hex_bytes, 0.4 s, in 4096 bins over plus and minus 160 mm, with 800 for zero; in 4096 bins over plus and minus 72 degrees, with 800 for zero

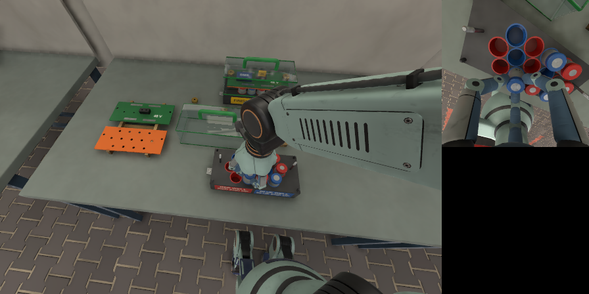R 82 469 189, 1 100 0, 99 -1 -12, 26, tips 0 -20 146, 18 11 146, -19 11 146. Base. Camera 1417, 0 86 51, 100 0 0

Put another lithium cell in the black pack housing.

8027FD879800800800EB9800800800800800800800800800800800800
